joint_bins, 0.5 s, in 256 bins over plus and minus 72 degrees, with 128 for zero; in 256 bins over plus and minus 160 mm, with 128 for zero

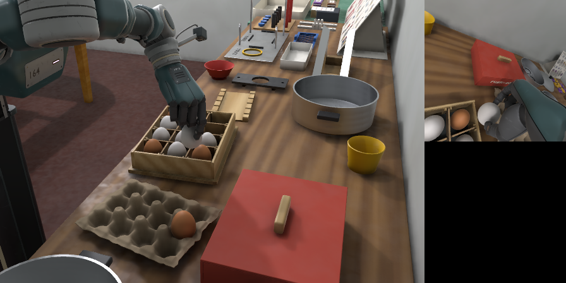R joints 111 17 -109 118 -105 97 -45, 459 3 133, 0 0 -100, 80 -60 1, 20, tips 16 22 124, 16 71 125, 7 45 63, -10 43 56, -22 42 51. Torso joints 661. Base. Camera 751 -740 566, -27 82 -50, 95 31 0

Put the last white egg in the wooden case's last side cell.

120 95 136 96 135 135 131 15 128 128 128 128 128 128 128 128 128 128 128 128 128 128 128 128 128 128 128
